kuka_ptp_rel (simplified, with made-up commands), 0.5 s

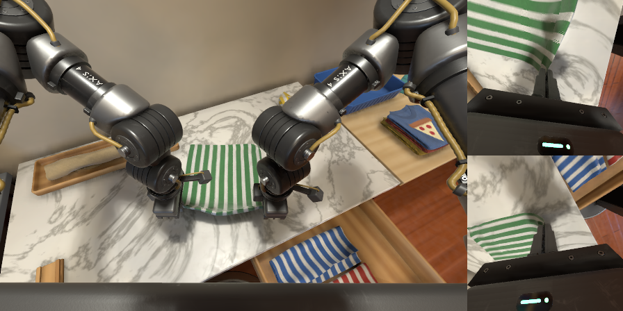R joints 102 3 -120 133 -62 -13 125, 342 -90 924, 6 0 -100, -100 0 -6, 2. L joints 101 12 -121 138 -64 -16 120, 344 145 924, 6 0 -100, -100 0 -6, 2. Torso joints 778. Base. Head 0 54. Camera 123 0 1463, 58 0 -81, 0 -100 0

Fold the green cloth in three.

R: PTP_REL {A1 -0.48, A2 0.88, A3 -0.45, A4 -2.52, A5 -0.11, A6 -0.31, A7 -3.12}
R: GRIP(0.0)
L: PTP_REL {A1 -0.43, A2 1.19, A3 -0.20, A4 -2.46, A5 -0.12, A6 -0.31, A7 -3.28}
L: GRIP(0.0)
